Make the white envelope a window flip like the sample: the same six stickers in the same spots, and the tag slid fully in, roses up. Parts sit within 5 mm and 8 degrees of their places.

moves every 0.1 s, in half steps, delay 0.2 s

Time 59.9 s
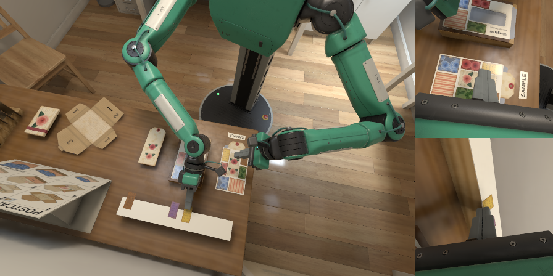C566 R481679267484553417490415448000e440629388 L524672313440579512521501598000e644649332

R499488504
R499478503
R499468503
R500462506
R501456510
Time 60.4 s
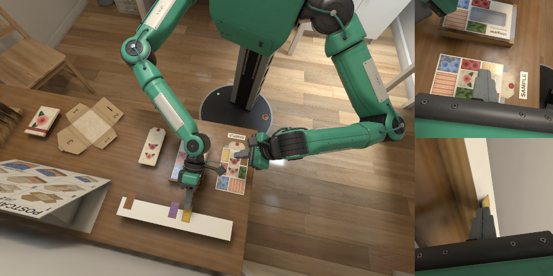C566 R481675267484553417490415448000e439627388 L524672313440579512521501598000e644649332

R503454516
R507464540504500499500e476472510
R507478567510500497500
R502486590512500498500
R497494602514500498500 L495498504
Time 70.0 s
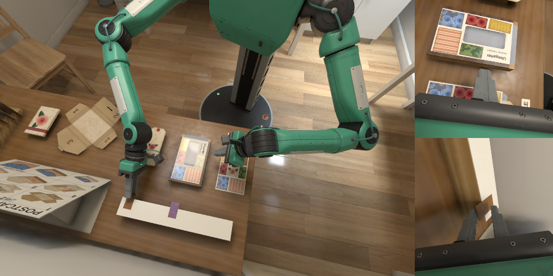C566 R431679277483553417489415449025e414626409 L506677317440579513521500598000e628656328

hold
hold
R501496502
R501488502
R501478502
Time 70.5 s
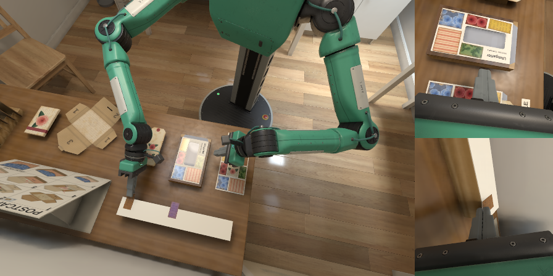C566 R431679277483553417489415448000e414626409 L506677317440579513521500598000e628656328

R499468504
R500462506
R501456510e492466501
R504454518e489464504
R511462541504500499500e480474517
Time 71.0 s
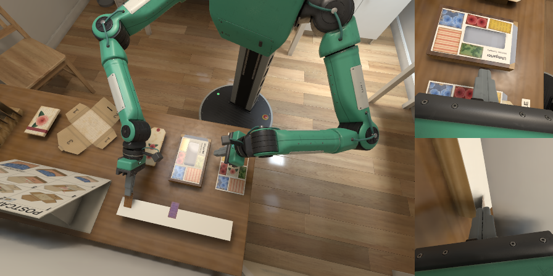C566 R431672277483553417489415448000e412621410 L506677317440579513521500598000e628657328

R526476567508500498500e473482532
R545488582510500499500
R566494582512500498500
R582502572514500498500
R591506565514500498500
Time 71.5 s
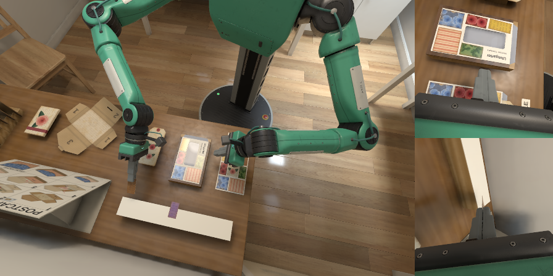C566 R438666291484557420488418444000e406616417 L505677317440579513521500598000e628657328

R596508563512500498500e508498487
R596508563512500498500e514496479
R594508562512500498500e517500475
R594508562511500496500e520504472
R594508562511498496500
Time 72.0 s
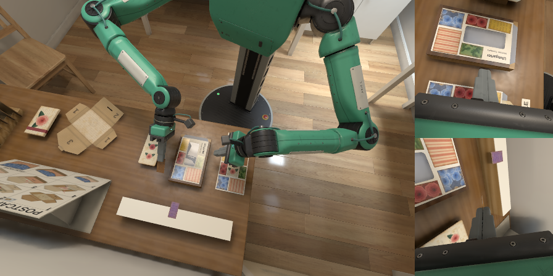C566 R462668308485566427487425435000e408615414 L506677317440579513521500598000e628657328

R591510561512498498500 L497498503
R589510560512500498500 L485494505
R582512558512500498500 L471494509
R563518545510500497500 L465502509
R539524529508500498500 L467508509
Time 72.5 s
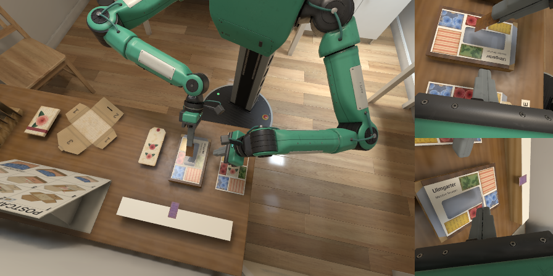C566 R486670324486574434486433428000e415617406 L504676318440579513521500598000e625657327

R519518515 L479506507501500502500
R506506506
hold
hold
hold
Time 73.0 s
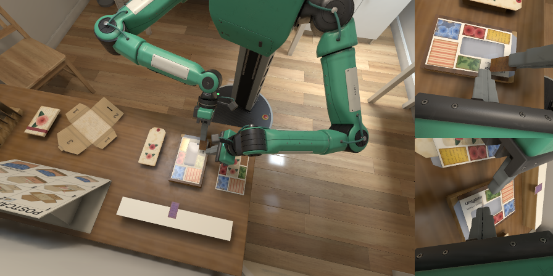C566 R493675329487577437485436425000e418620403 L498678319439578513521500598000e621659327

hold
hold
R499498503
hold
R499498503
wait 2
R498508494e503498497 L497500503497500499500
R496518487499500503500 L494502506
R496518487 L488504508
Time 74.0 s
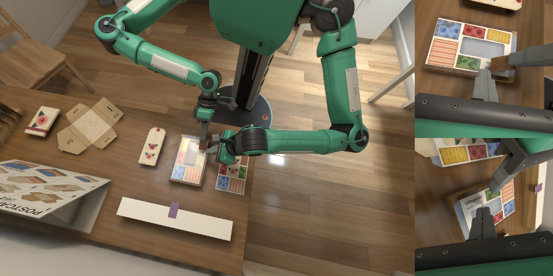C566 R493675328488577437485436425000e418620403 L498678319439579513521500598000e621659327

R498514492 L486508509
R501510502 L485512511
R501514510 L483516512
R502516512 L484520509
R501516510 L490522508
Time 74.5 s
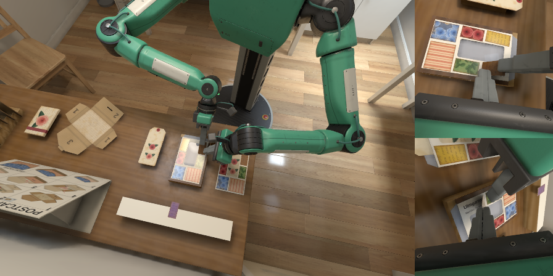C566 R493679326487576437486435425000e419622403 L495680321440579512521501598000e617661327

R500510506 L496524506
L499522504
L499512503
hold
L501508502
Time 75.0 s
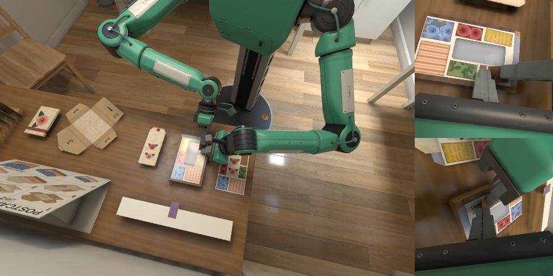C566 R493682327487576437486435425000e419624403 L493685321439578512521501598000e617663329

hold
R501496502500500500525
hold
hold
hold
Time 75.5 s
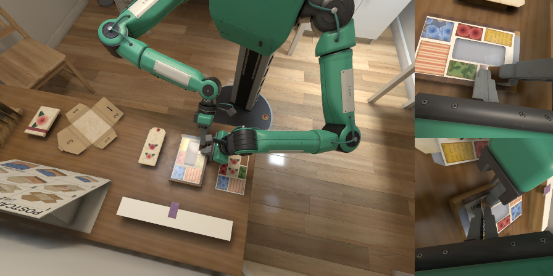C566 R493682327487576437486435425024e419624403 L493685322439578512521501598000e617663329

R499500504
R502498512
R502496520
R502492520
R502490512 L503502501
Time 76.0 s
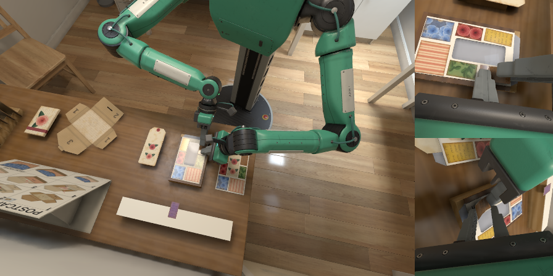C566 R493682329486576437486435425025e418624403 L493685322439578512521501598000e617663329

R498494488499500498500 L518486498
R494502468 L536470495
R495512470 L548462491
R497516484 L550466492
R497504490500500500500 L542474495
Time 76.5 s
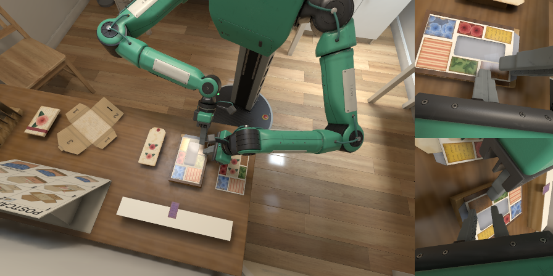C566 R493682326487576437485436425025e419624403 L498682320440579512521501598000e622660328

R496490487 L530484496
R495496485 L516490499
R496508487 L509494501
R498504494
R501492502 L501498502
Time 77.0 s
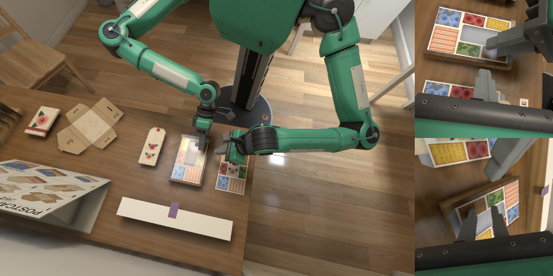C566 R492683322487577437485436425025e420624402 L506677319440579512521500598000e629656328

R503490516
R505494528
R503504522
R501510510
R499510503
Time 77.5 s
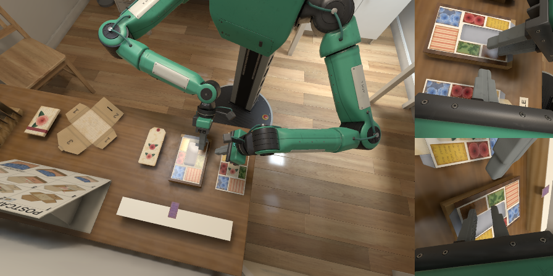C566 R492682325487577437485436425025e419624403 L507677319440579512521500598000e629656328

hold
hold
R498492501
R496482501499502498500
R485472507499512490500
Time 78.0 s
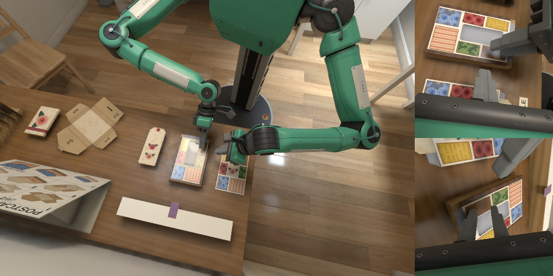C566 R492683325487577437485436425025e419625403 L507677319440579512521500598000e629656328

R471470516501524483500e481494519
R463470521500532479500
R460474519499532477500
R460480519499532477500
R456484520499532477500
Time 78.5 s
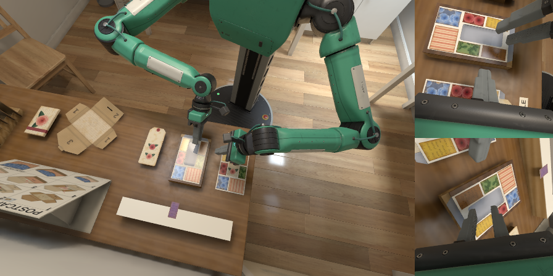C566 R486676328486578439461439431025e414624409 L507677319440579512521500598000e629657328

R456486520499532477500
R456490520499532477500
R456494520499532477500
R456494520499532477500
R457496522499532477500
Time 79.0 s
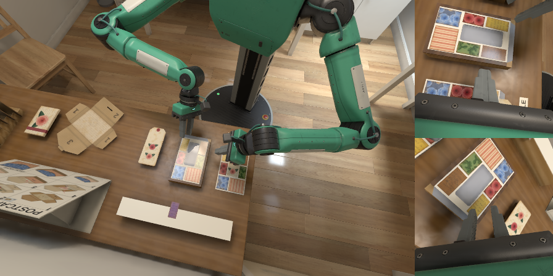C566 R474674333485581443431450447025e407628419 L507677319440579512521500598000e629657328

R457498522500532479500
R456500520500532479500e479508540
R456500520499532477500
R456500520499532477500
R456500520499532477500
